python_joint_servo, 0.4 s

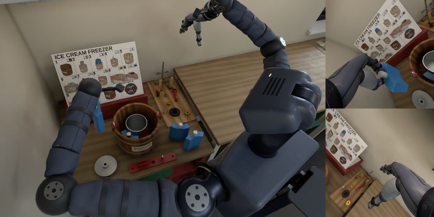R joints 106 43 -68 91 -105 97 -136, 585 -222 533, 0 0 -100, 100 0 0, 96, tips 15 -12 123, 21 106 124, 4 106 125, -13 107 122, -28 104 102. L joints 103 56 -92 100 74 -66 27, 605 270 373, 6 13 -99, -95 31 -1, 14, tips 15 -32 124, 24 -62 125, 6 -59 125, -10 -43 56, -22 -42 51. Torso joints 724. Base. Camera 11 409 1063, 47 -41 -78, -60 -80 6
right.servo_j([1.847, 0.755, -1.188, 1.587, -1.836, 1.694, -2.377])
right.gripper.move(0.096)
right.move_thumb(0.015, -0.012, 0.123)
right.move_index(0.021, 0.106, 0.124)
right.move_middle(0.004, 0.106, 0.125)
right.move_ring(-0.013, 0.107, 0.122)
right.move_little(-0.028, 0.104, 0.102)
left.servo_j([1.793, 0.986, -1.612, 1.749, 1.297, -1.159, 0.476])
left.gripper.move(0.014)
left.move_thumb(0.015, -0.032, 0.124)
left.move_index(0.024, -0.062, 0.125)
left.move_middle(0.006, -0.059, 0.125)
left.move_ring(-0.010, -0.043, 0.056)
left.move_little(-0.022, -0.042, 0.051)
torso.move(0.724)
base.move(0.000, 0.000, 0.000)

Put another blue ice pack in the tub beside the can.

right.servo_j([1.847, 0.756, -1.188, 1.590, -1.836, 1.694, -2.376])
left.servo_j([1.761, 0.915, -1.554, 1.691, 1.459, -1.092, 0.174])
left.gripper.move(0.000)
left.move_thumb(0.015, -0.047, 0.119)
left.move_index(0.023, -0.054, 0.123)
left.move_middle(0.006, -0.053, 0.123)
left.move_ring(-0.010, -0.043, 0.055)
left.move_little(-0.021, -0.041, 0.052)
